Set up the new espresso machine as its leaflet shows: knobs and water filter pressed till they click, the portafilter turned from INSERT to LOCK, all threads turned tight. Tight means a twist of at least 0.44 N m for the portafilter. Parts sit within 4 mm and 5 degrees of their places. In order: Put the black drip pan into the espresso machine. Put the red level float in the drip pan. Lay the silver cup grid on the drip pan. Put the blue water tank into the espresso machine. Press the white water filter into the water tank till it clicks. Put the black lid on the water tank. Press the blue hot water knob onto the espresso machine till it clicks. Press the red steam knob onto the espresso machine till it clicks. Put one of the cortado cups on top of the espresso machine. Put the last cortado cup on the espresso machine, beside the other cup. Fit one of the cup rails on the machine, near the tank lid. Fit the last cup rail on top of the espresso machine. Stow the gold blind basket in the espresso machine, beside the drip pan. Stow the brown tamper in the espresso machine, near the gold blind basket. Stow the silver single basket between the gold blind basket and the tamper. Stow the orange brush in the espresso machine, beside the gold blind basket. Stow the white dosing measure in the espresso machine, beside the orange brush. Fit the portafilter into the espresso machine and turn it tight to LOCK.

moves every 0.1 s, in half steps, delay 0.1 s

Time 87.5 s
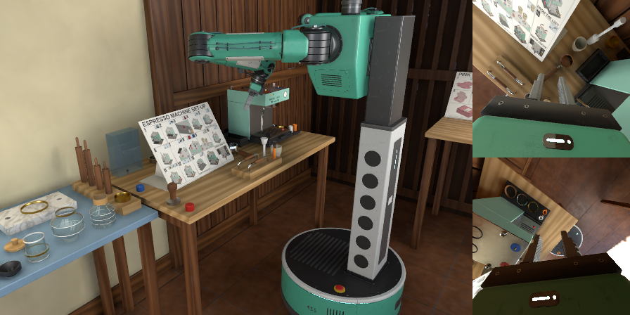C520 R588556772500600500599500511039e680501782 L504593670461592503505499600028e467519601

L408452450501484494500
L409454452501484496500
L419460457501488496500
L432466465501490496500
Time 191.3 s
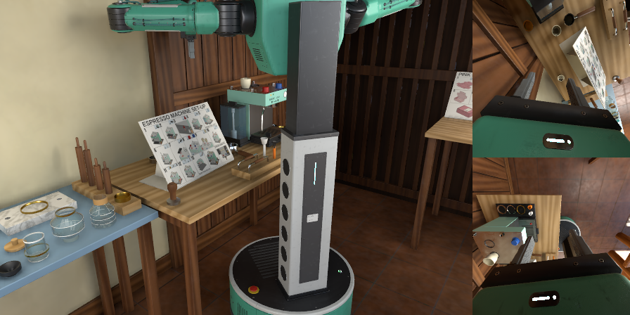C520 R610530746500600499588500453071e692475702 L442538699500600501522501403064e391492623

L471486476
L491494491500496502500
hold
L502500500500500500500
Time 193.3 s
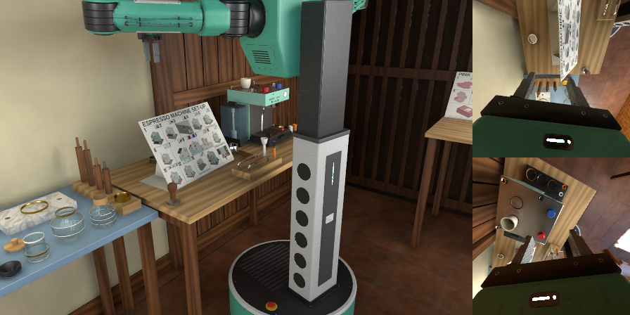C520 R548530746500600499600499494071e645475738 L413535627500600500567500425064e403491540

B491504556
B493503544
B495502532
B498502518
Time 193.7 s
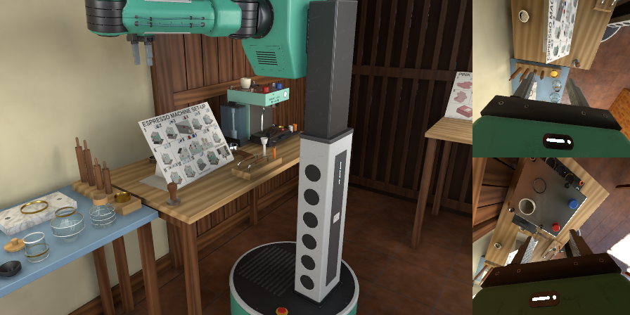C520 R527530739501600500600499509071e622475747 L412535601500600500577500436064e416491511

hold
hold
hold
hold
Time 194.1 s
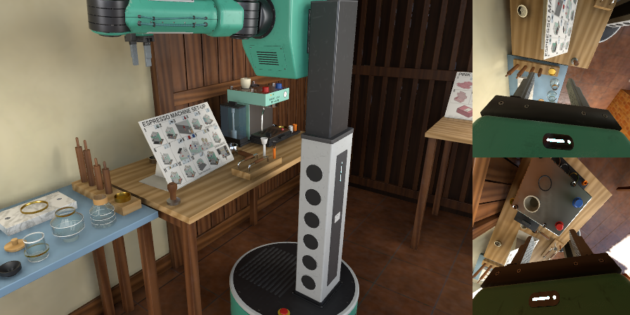C520 R524530739501600500599499511071e617475749 L412535599500600500578500438064e419491506

hold
hold
hold
hold
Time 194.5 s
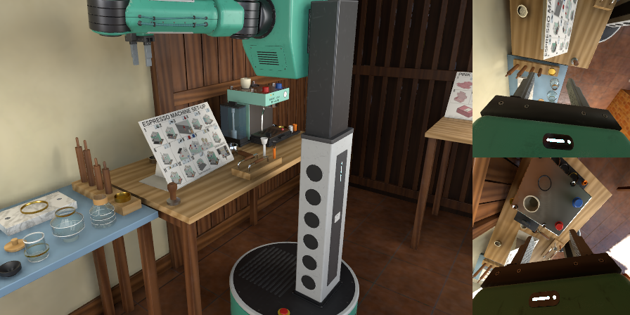C520 R525530739500600500599500511071e617475749 L412535598500600500578500438064e419491506

R476534485500510500500
R451570472500518500500
R434588463500522500500
R430584465500524502500e405488520
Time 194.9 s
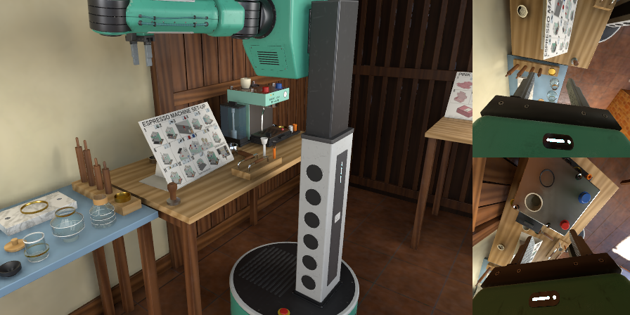C520 R518539735501600500600499503071e611474751 L412535599500600500578500438064e419491506

R430582465500526502500
R430580467500526502500
R432582465500526502500
R436584466500528502500
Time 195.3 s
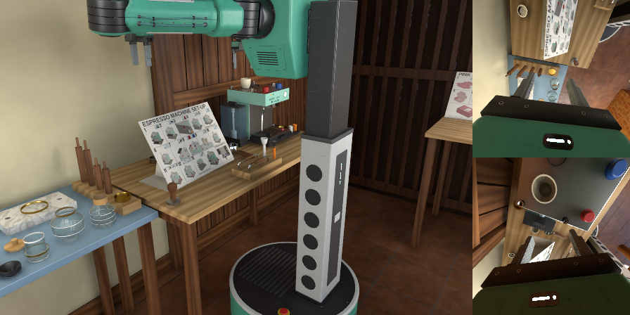C520 R503557728501600500599499484071e591473754 L412535599500600500578500438064e419491506

R438588466500530502500
R442590466500532502500e400532497
R448592465500532502500
R452596464500534502500
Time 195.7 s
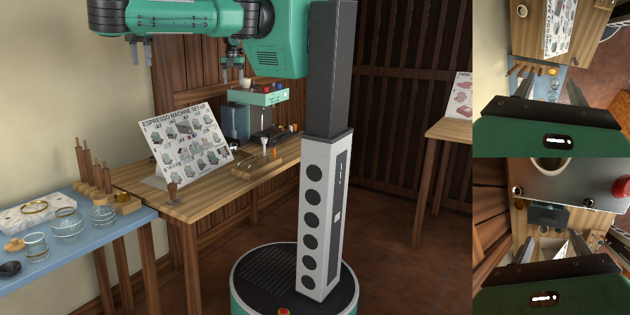C520 R490576721501600500593499463071e570479755 L412535599500600500578500438064e419491506

R456596464500534502500
R456598464500536502500
R458598464500536502500e420562478
R460600465502536502500
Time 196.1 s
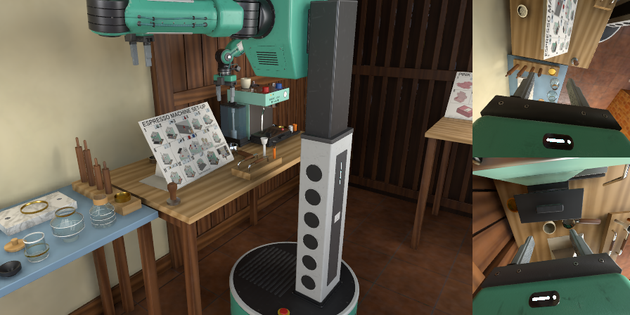C520 R481596714501600499581499441071e553491752 L412535598500600500578500438064e419491506

R462600465502536502500
R464600465500536500500
R470594470500532500500
R475588475500526502500
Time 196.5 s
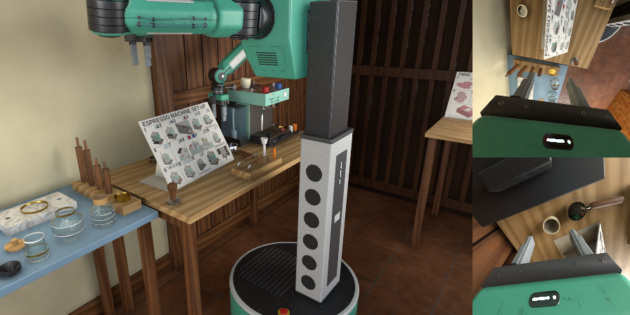C520 R473618707501600500563499423071e538505746 L412535598500600500578500438064e419491506

R484574484500516502500
R493554493500508502500
R500528498
hold
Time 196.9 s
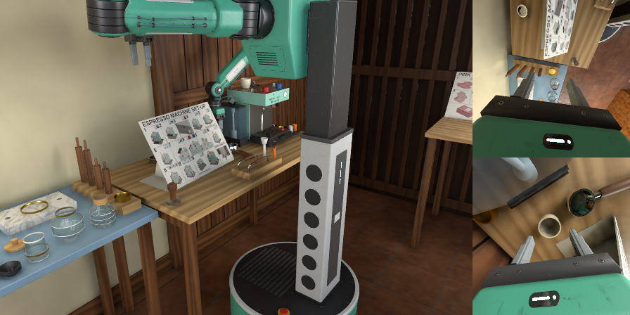C520 R469632704501600500555499416071e532518741 L412535598500600500578500438064e419491506

hold
hold
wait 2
R503518504502500500500e489508491
R503538508
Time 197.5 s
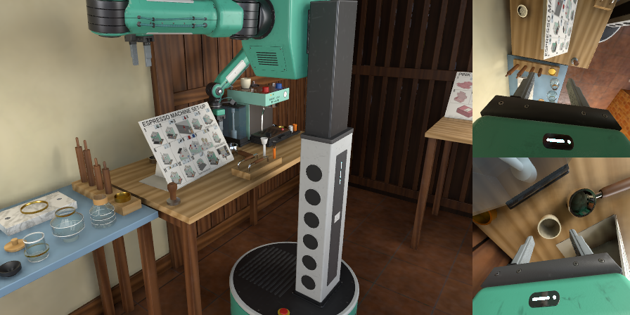C520 R469632704500600500555500417071e532518740 L412535598500600500578500438064e419491506

R503548506
R503546504
R504538502
R504530501
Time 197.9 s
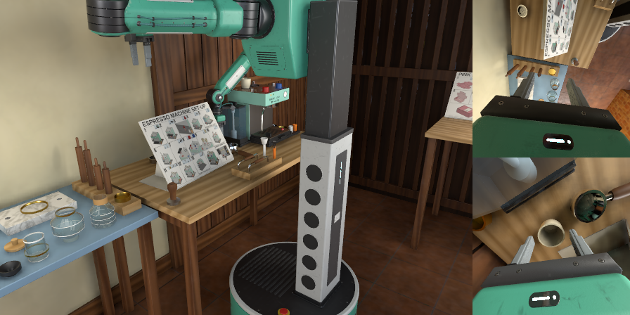C520 R470641705500600501555500416071e531524738 L412535598500600500578500438064e419491506

R504524501
R502520500
hold
R502502500
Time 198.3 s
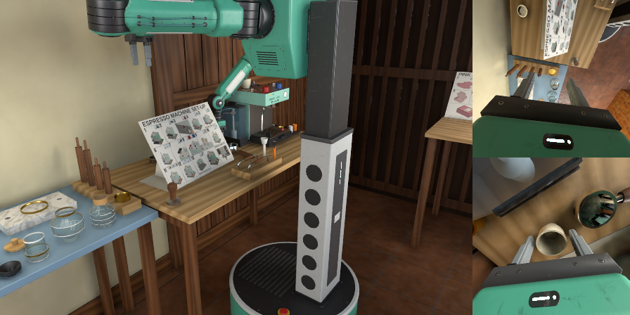C520 R470647705500600501555500417071e530528736 L412535598500600500578500438064e419491506

hold
hold
R502498500500500500460
R502498500500500500460
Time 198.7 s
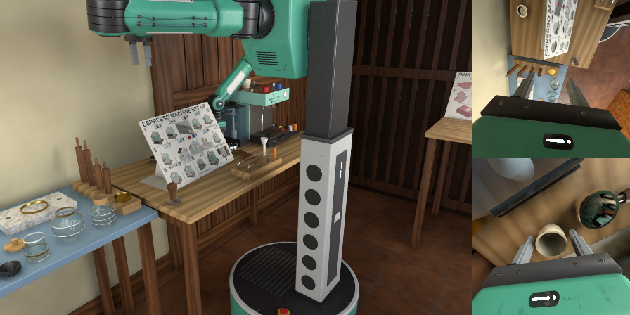C520 R470648705500600501555500417071e530528736 L412535598500600500578500438064e419491506

R502498500500500500460
R502498500500500500490
R502498500500500500490
R502498500500500502490
hold
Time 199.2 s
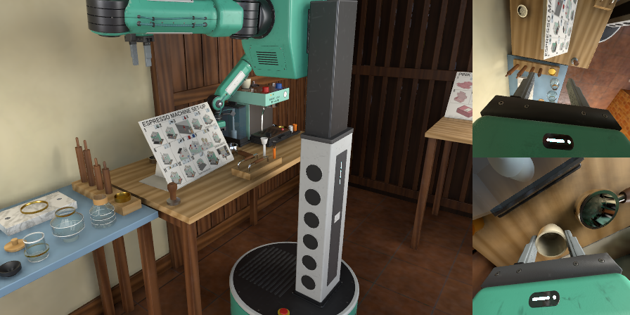C520 R470648705500600501555500417054e530528735 L412535598500600500578500438064e419491506

hold
hold
hold
R504474501
R504446501
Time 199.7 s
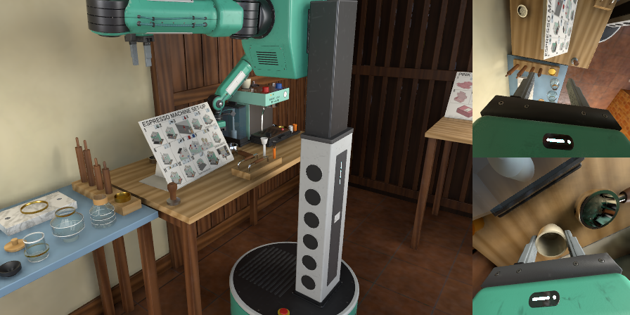C520 R470646705500600501555501417054e531527736 L412535598500600500578500438064e419491506

R503418504
R509404507e516434530
R510390513e518426531
R512388516e524424529
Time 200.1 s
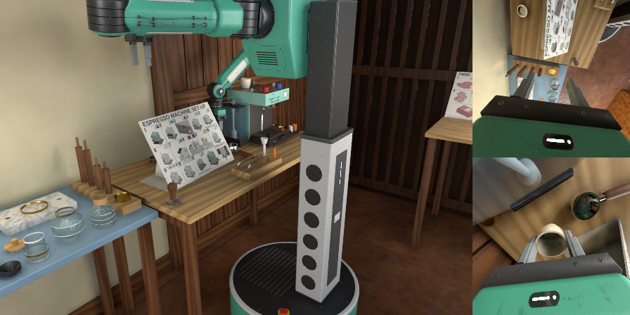C520 R471630706499600501555501416054e533518741 L412535598500600500578500438064e419491506

R514386518
R514386520
R515386522
R521388525
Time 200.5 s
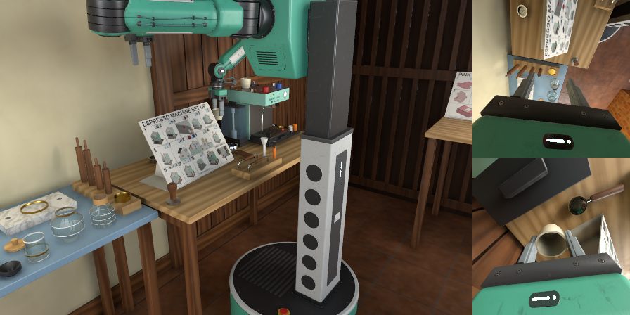C520 R473603711499600500555501416054e543499749 L412535598500600500578500438064e419491506

R526392530e548432518
R534398537
R541400544
R548406549
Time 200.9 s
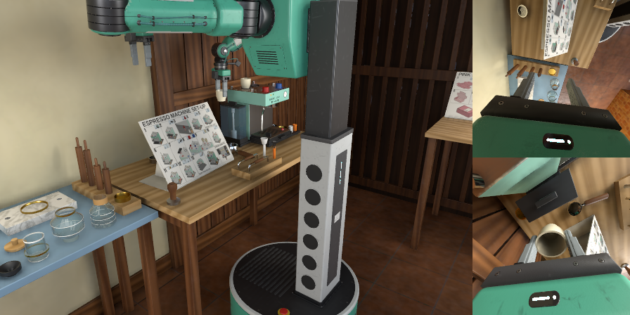C520 R479582718499600500555501416054e556485753 L412535598500600500578500438064e419491506

R555416556
R563424562
R568434567e594476506
R573442572e595478500
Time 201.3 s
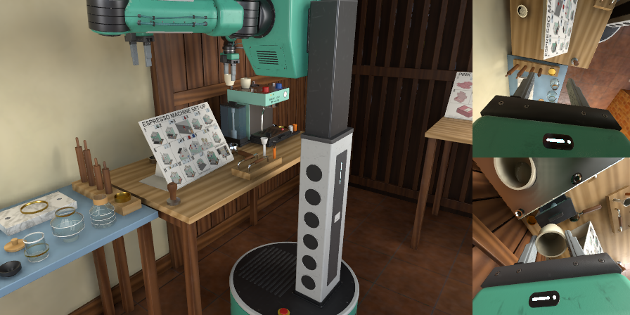C520 R489567729499600500555500416054e571480755 L412535599500600500578500438064e419491506

R575452572
R577460574
R579468579502500498500
R580478581
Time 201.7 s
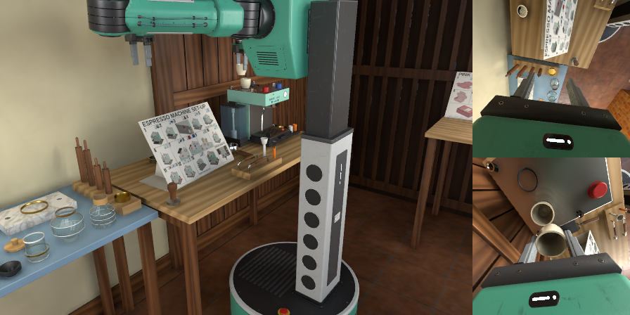C520 R505558744499600500555500416054e592477755 L412535599500600500578500438064e419491506

R576498582e574518487
R568522579e556520489
R546552562e529522496
R521574539e498520504
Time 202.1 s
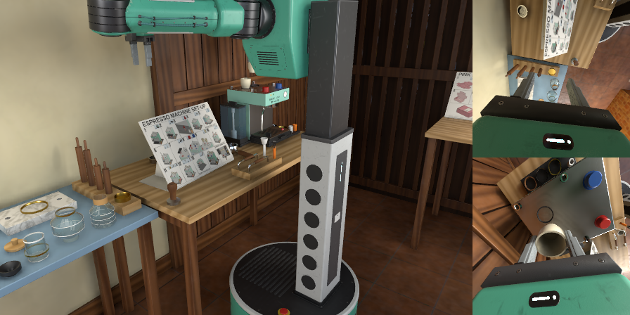C520 R520559761500600500555500416054e609482752 L412535599500600500578500438064e419491506

R506574519
R499554506
R498526498
R501506496500500502500
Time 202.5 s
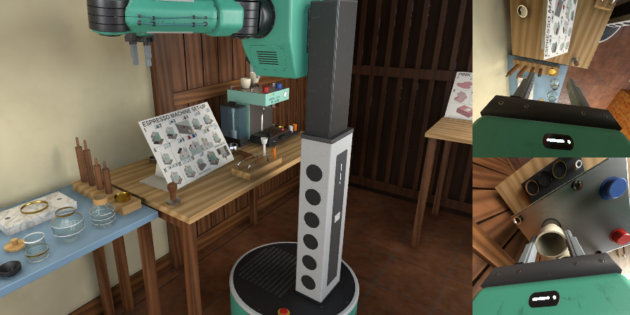C520 R521573765500600500555500416054e608486753 L412535599500600500578500438064e419491506

hold
R502498498
hold
hold
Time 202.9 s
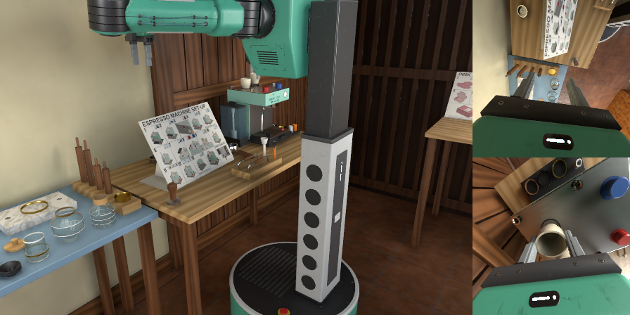C520 R521573765500600500555500416054e608486753 L412535599500600500578500438064e419491506

R498498498
hold
hold
hold
hold
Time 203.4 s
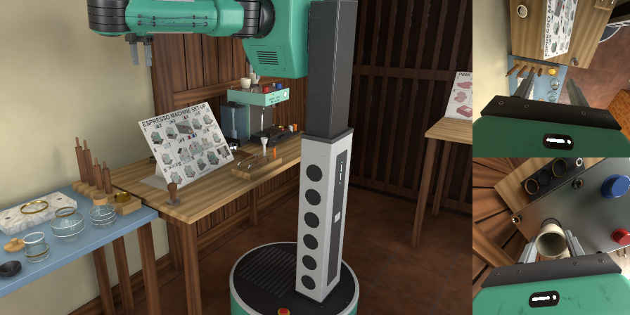C520 R520573765500600500555500416054e608486753 L412535599500600500578500438064e419491506

R502502500
R504506501
R504508501500500498500
R502508500
R502506500
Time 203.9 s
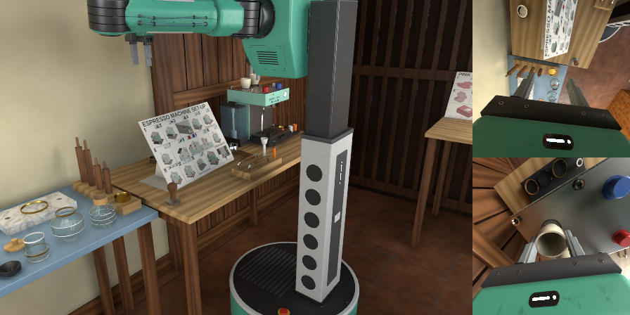C520 R521575766500600500555500416054e607486754 L412535599500600500578500438064e419491506

R502506498e496510501
R502508498e498518502
R502508498
R502504498
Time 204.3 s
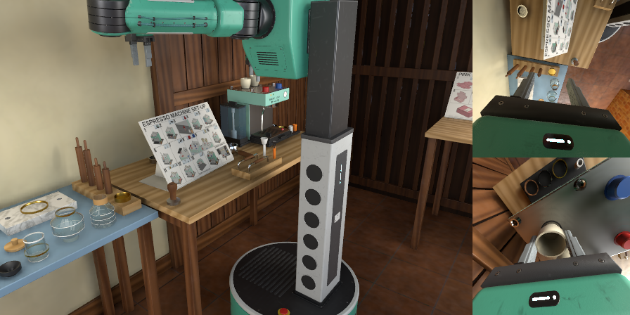C520 R521577766501600500555500416054e607489754 L412535599500600500578500438064e419491506

R502502498
R502502498
R502502498
R502504498
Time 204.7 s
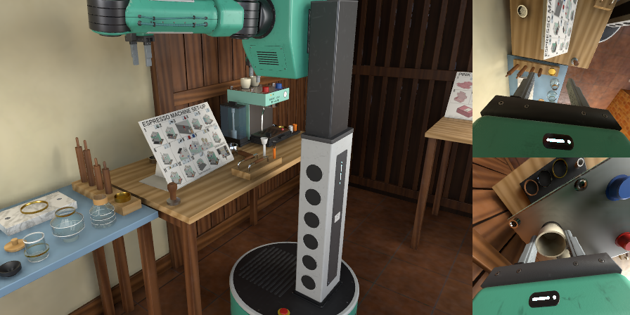C520 R521578766501600500555500416054e607489754 L412535599500600500578500438064e419491506

R502506498
R502508498
R502498498
hold
R500498500
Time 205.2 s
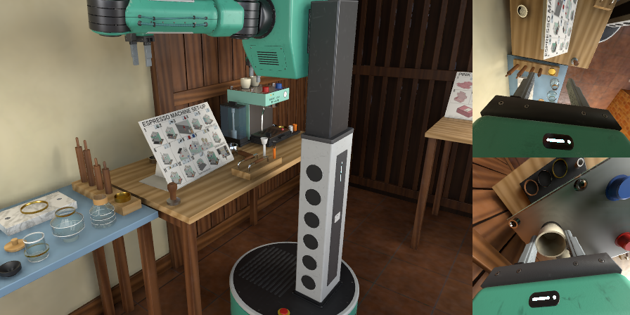C520 R521578766501600500555500416054e607489754 L412535599500600500578500438064e419491506

hold
hold
hold
R502500498500500500511
hold
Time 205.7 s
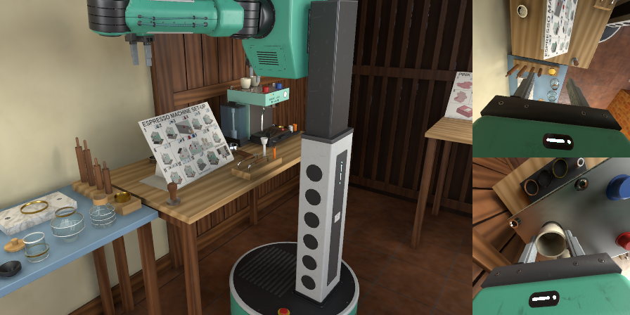C520 R521578766501600500555500416054e607489754 L412535599500600500578500438064e419491506

hold
hold
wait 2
R502492498
R502480498
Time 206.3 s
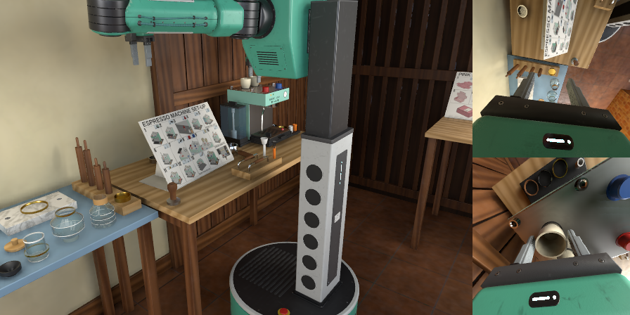C520 R521578766501600500555500416065e607489754 L412535599500600500578500438064e419491506

R500466498
R500450498
R500444498
R502464496
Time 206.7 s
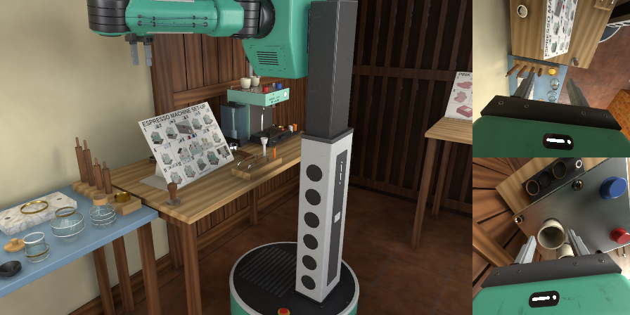C520 R521569766500600500555500416065e609487753 L412535599500600500578500438064e419491506

hold
hold
hold
hold
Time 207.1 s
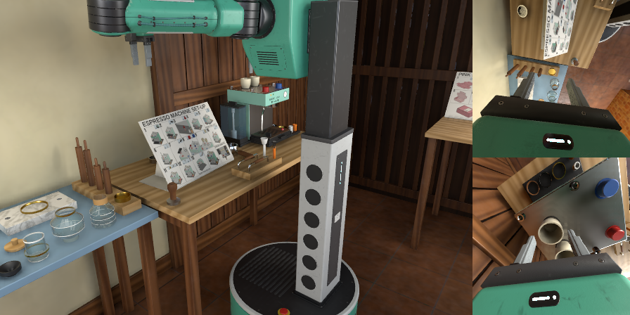C520 R521567766501600500555500416065e610487753 L412535599500600500578500438064e419491506

hold
R504498499
hold
hold
R494488455500500500467
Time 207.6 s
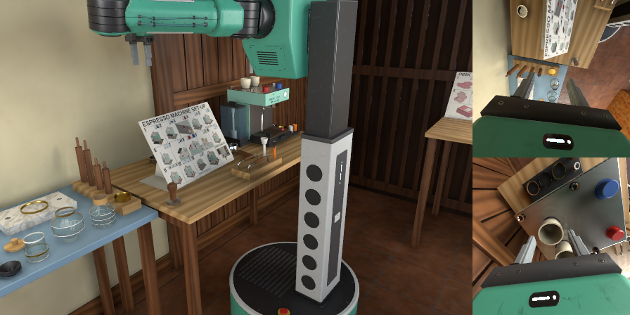C520 R521567766501600500555500416065e610487753 L412535599500600500578500438064e419491506

R487478412
R484478389502498500500e481488504
R484484387e473484507
R486492387500496500500e467488508
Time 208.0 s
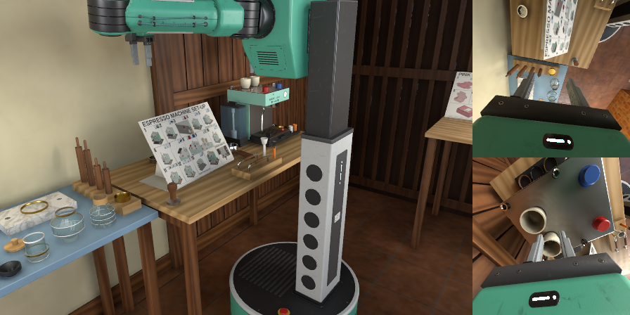C520 R519564751501600501555500417032e609486753 L412535599500600500578500438064e419491506

R488502388e461492509
R490512390498496502500e451496508
R492518390498496502500
R494528392498494500500
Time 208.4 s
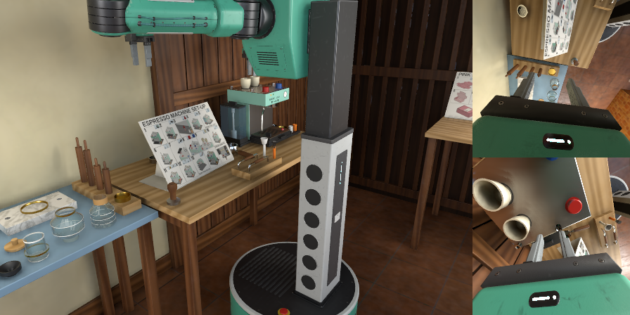C520 R516565728500600501557501418032e601484755 L412535599500600500578500438064e419491506

R497536395498494500500
R497542397498492500500
R499548399500492502500e407520504
R498552403500492502500
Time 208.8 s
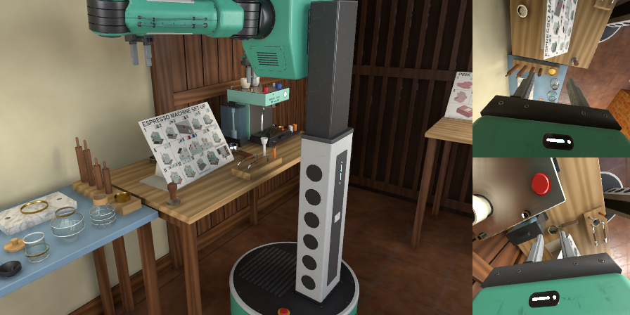C520 R514572706501600500561500421032e586486757 L412535599500600500578500438064e419491506

R498554403498492500500
R496556405498492500500
R496556407500492502500
R496558407500492502500e393560472
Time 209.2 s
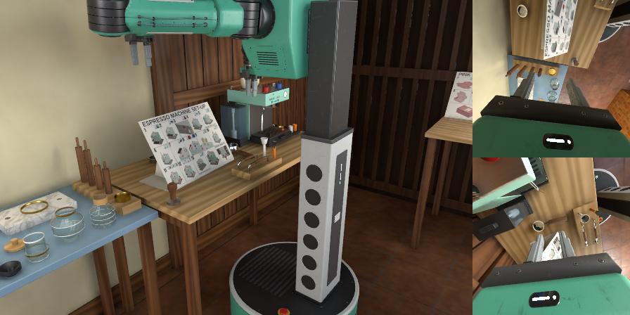C520 R514584686501600501565500424032e564494755 L412535599500600500578500438064e419491506

R496560407498492500500
R494560408498492500500
R493562410500492502500
R493564410500490502500
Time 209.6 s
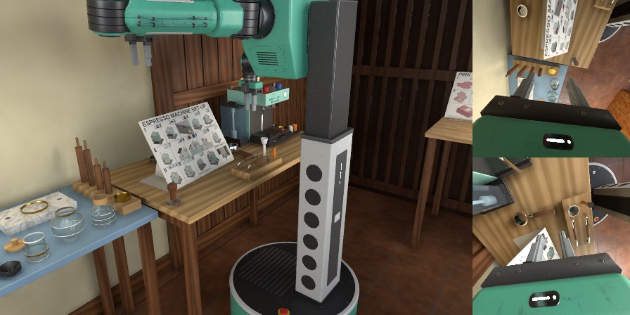C520 R512597667501600500570500428032e542508748 L412535598500600500578500438064e419491506

R495566413500490502500e424574436
R493564414500492500500
R493564416498492500500
R494566425498492502500
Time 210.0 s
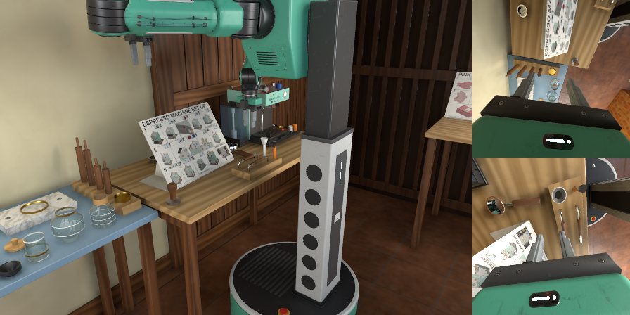C520 R510611648500600501575500433032e525525734 L412535598500600500578500438064e419491506

R496566435500492502500
R497558459
R500546482
R502528496
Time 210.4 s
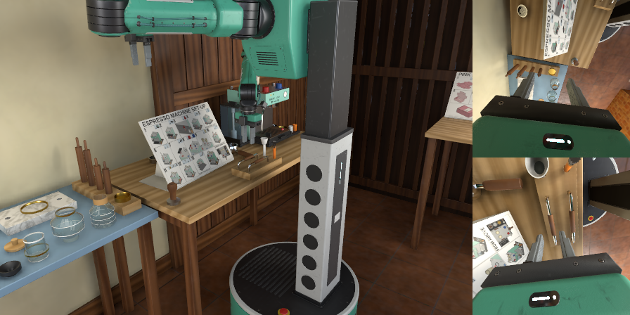C520 R509626634500600501578501437032e519540720 L412535598500600500578500438064e419491506

hold
R502498500
hold
hold
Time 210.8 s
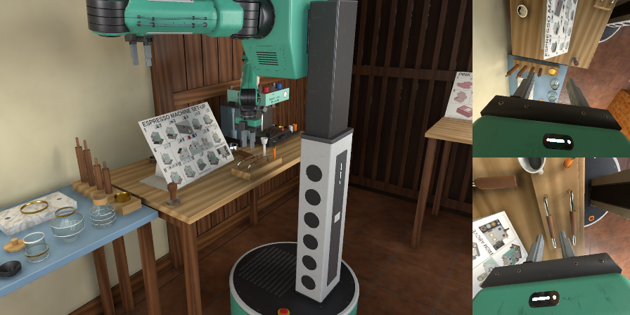C520 R509628634500600501578501437032e519540720 L412535599500600500578500438064e419491506

hold
hold
R502498502
hold
hold
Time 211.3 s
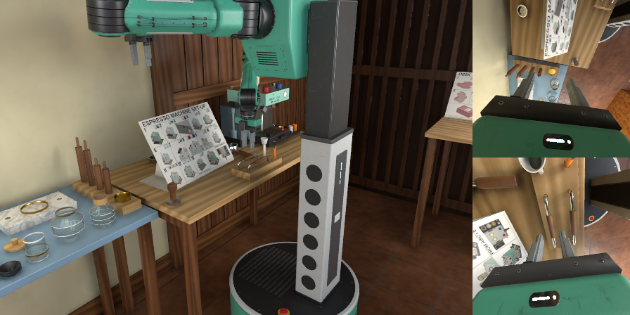C520 R509628634500600500578501437032e519540720 L412535598500600500578500438064e419491506

hold
R504520502e500502498
R506540503498498500500
R506550503
R504550502
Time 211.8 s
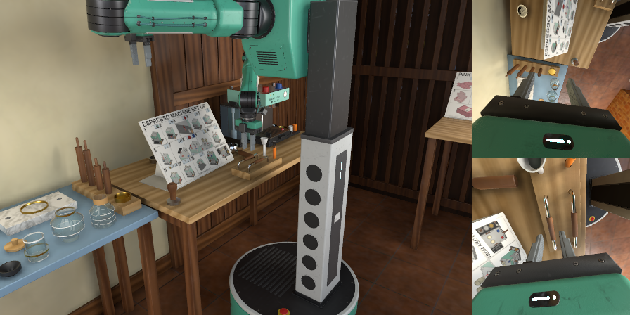C520 R509632634500600500578500438032e520541719 L412535598500600500578500438064e419491506

R504542501
R502532500
R502524500
R502520500
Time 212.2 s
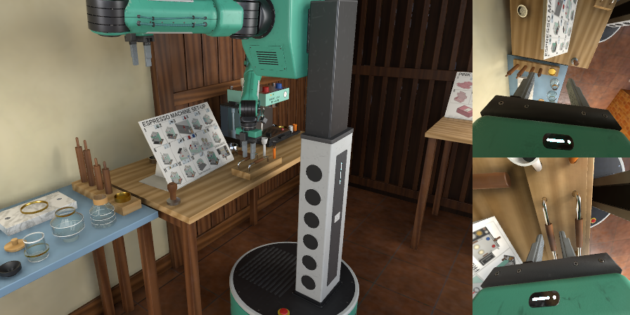C520 R509641635500600500578500438032e522546718 L412535598500600500578500438064e419491506

R504512501
hold
R502498500
hold
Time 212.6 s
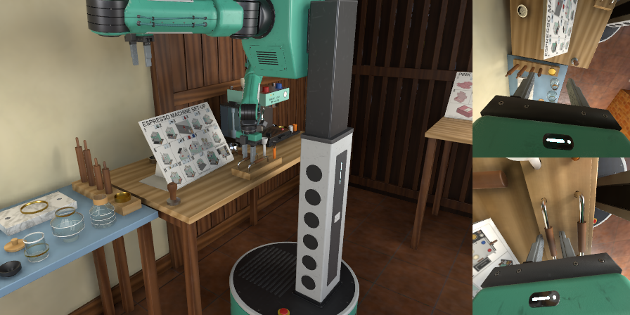C520 R509644635500600500578500438032e523548717 L412535598500600500578500438064e419491506

R502498500500500500468
hold
hold
hold
hold
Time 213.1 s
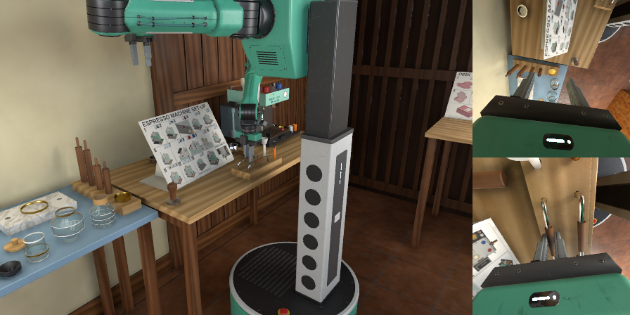C520 R509644635500600500578500438013e523548717 L412535598500600500578500438064e419491506

hold
R502480500
R502458500e487476508
R502444500
R501440504500498500500
